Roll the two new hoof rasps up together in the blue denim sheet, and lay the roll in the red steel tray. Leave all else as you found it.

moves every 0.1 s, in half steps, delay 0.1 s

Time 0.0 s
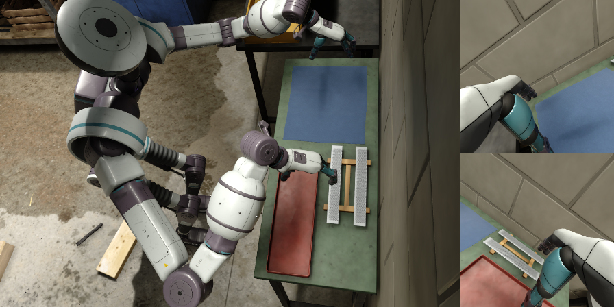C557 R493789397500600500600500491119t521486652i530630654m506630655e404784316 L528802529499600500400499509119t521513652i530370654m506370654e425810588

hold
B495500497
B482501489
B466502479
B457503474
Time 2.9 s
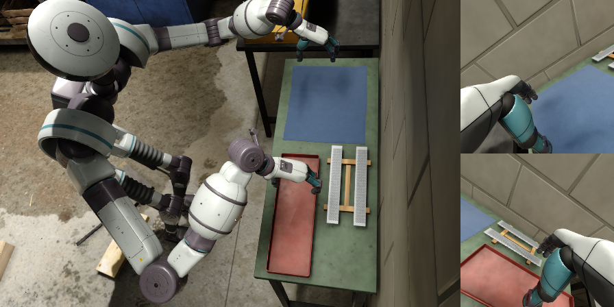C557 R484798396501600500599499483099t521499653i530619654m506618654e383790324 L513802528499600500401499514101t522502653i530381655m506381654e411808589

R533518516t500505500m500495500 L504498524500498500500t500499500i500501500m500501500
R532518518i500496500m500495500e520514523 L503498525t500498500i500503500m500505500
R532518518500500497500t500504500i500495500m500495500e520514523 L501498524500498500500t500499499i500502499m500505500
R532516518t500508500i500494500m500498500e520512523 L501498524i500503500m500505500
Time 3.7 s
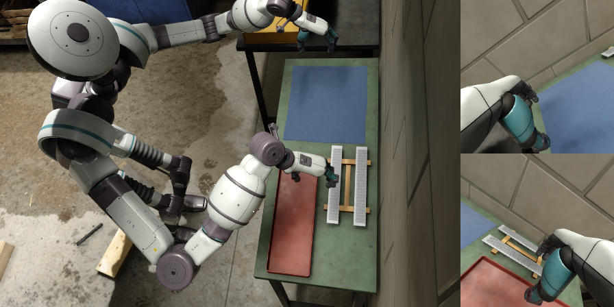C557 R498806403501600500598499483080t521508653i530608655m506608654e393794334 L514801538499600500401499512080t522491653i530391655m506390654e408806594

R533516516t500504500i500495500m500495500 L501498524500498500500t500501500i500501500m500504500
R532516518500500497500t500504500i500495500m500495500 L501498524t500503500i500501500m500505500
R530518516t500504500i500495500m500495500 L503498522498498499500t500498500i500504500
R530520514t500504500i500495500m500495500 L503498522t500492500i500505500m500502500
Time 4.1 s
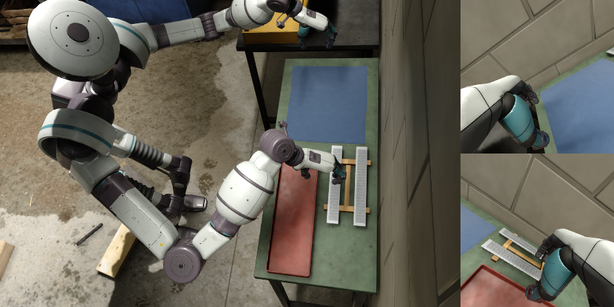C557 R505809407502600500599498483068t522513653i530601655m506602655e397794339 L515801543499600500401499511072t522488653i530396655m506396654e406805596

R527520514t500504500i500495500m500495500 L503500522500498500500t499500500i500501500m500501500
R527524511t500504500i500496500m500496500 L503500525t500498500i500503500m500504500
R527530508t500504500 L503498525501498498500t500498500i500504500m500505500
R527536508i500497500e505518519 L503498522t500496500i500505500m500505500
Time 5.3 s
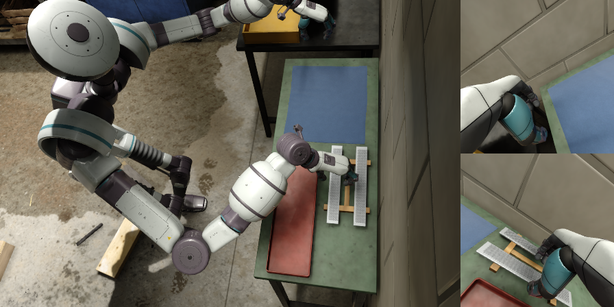C557 R516822410502600500598498483054t521521653i530595654m506595654e401799346 L516800553500600500400500508053t521479653i530405655m506405654e403804600

R502524501t500503500i500499500m500499500
R502532501t500506500i500495500m500496500
R502536501t500506500
R500532503t500505500i500495500m500496500
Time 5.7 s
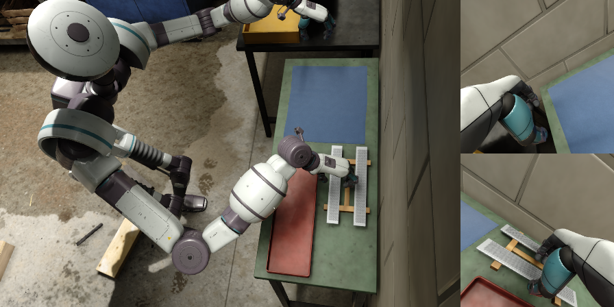C557 R516827411502600500598498483048t522525653i530592654m506593654e400800346 L516800553500600500400500508054t521479653i530405655m506405654e403804600

R499526502t500504500i500496500m500496500
R500514500t500504500i500496500m500496500
Rt500504500i500496500m500496500
Rt500499500i500496500m500496500
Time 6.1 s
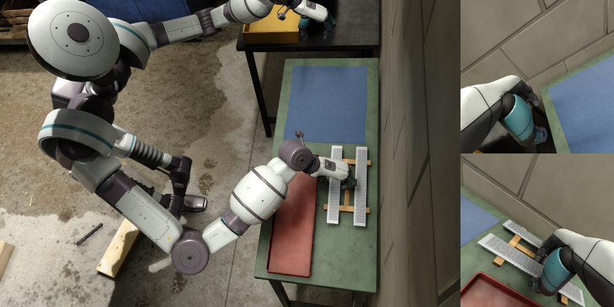C557 R516832411502600500598498483038t522529654i530587654m506588654e399802347 L516800553500600500400500508054t521479653i530405655m506405654e403804600

R500500500i500496500m500496500
Ri500501500m500496500
Rt500502500i500499500m500501500
Rt501515497i500491498m500497499
Rt502528492i500482495m500493497
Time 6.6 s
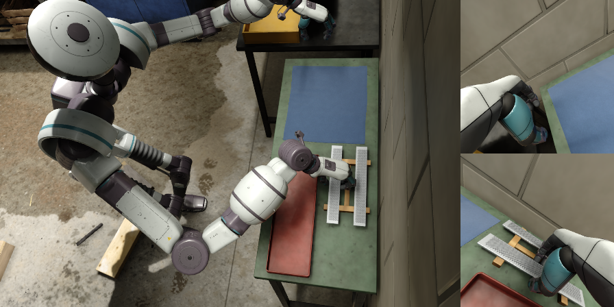C557 R516832411502600500598498483036t522529654i530585655m506585654e399802347 L516800553500600500400500508054t521479653i530405655m506405654e403804600

R500498500t503536488i500477493m500488496
R497480500e502498501
R495460503i499476492m500488496e507492501
R494442513e516482502
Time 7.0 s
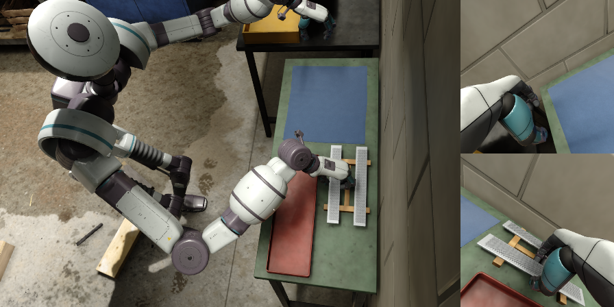C557 R516830411502600500598498483032t521532653i530583654m506584654e399802347 L516800553500600500400500508054t521479653i530405655m506405654e403803600

R495436529t504535488e524480511 L499500502
R498446557
R503468584
R507484600
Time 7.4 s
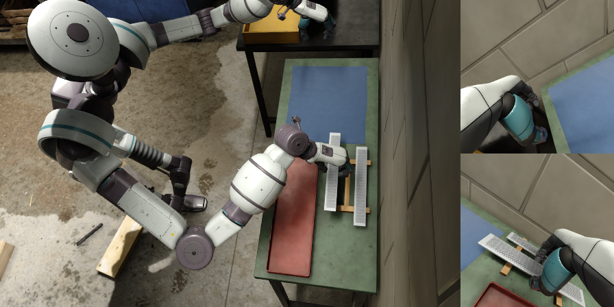C557 R515819420503600500598498483032t521532653i529583654m506584654e404799349 L516800553500600500400500508054t521479653i530405655m506405654e403803600

R511490606e550486560
R511492606e552470554
R509492604e554452548
R508492603e550456553
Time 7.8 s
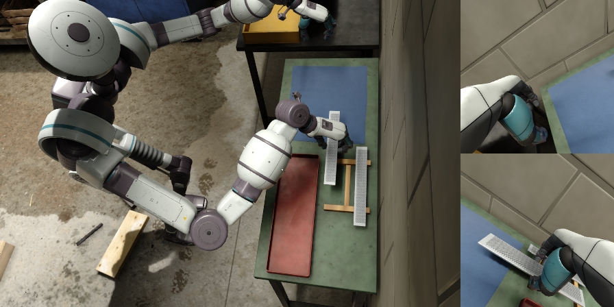C557 R518818443502600500598498483031t521532653i529583654m506584654e415795362 L516800553500600500400500508054t521479653i530405655m506405654e403804600

R508494603e549454557
R509496604500500500500e546458564
R512492604e549444564
R509492604e550424563
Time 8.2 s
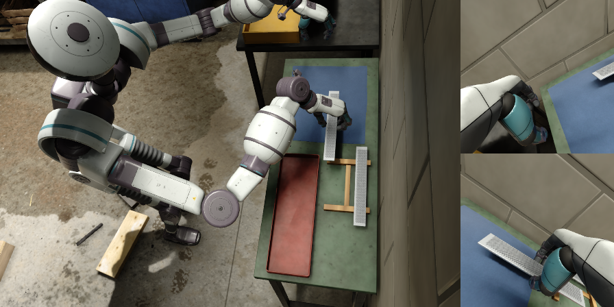C557 R520817465502600499598498483031t521532653i529583654m506584654e426785375 L516800553500600500400500508054t521479653i530405655m506405654e403803600

R509490601e546418564
R509490601501502498500e536444580
R507498600
R507512585
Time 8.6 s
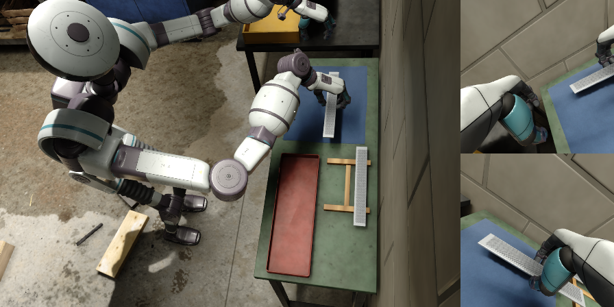C557 R522817488502600499598498482031t521532653i529583654m506584654e436771390 L516800553500600500400500508054t521479653i530405655m506405654e403803600

R506526563e509494556
R504534534e508486529
R501530511e503494510
R500516500e498502499
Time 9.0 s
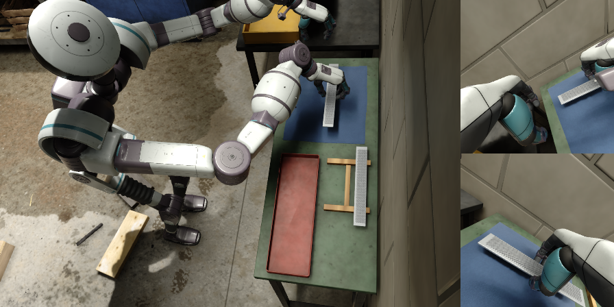C557 R523823500502600499598498482031t521532653i529583654m506584654e438769404 L516800553500600500400500508054t521479653i530405655m506405654e403804600

R498504499
hold
hold
R498508503
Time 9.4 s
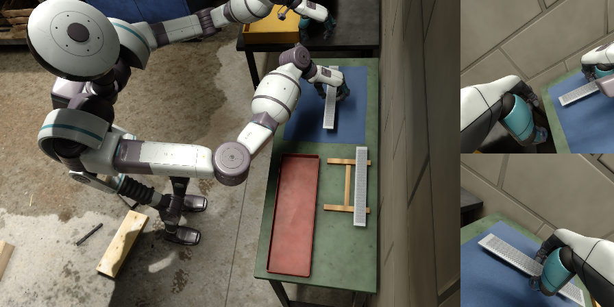C557 R523825500502600500598498482032t521532653i529583654m506584654e438770404 L516800553500600500400500508054t521479653i530405655m506405654e403803600

R498522506
R498528506
R499528504t502527492i500482495m501491497
R499524502500502500500t501509498i500494499m500497499
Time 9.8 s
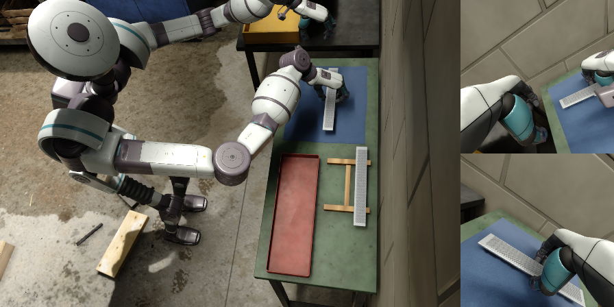C557 R523830501502600500598498482032t521532653i529583654m506584654e438771405 L516800553500600500400500508054t521479653i530405655m506405654e403803600

R500518500t500499500i500501500m500501500
R500508500500500500500
R498502499m500501500
Rt500499500i500501500
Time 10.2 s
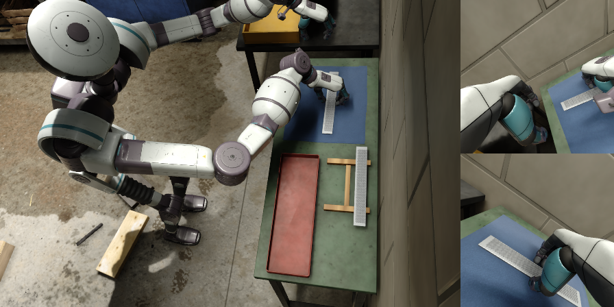C557 R523833501502600500598498481034t521530653i529585654m506585654e437773406 L516800553500600500400500508054t521479653i530405655m506405654e403803600

Rt500496500i500503500m500503500
Rt500491500i500507500m500507500
Rt500490500i500507500
Rt500491500i500504500
Rt500492500
